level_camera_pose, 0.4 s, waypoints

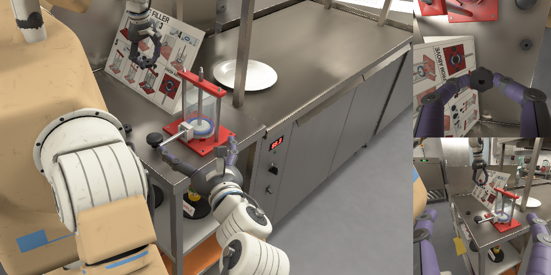R 3 500 602, -31 7 95, 95 3 31, 126, tips 0 -74 146, 0 74 147. L -161 567 1084, 7 99 15, -70 16 -70, 26, tips 0 21 146, 0 -22 146. Base. Camera 778, 2 62 78, 100 -4 0
R501625400469507595595503531126t500500500i500500500 L460642521507599515430516430026t500500500i500500500 B500500500

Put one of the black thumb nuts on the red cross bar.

L483634514503600505437506423011t500488495i500518493
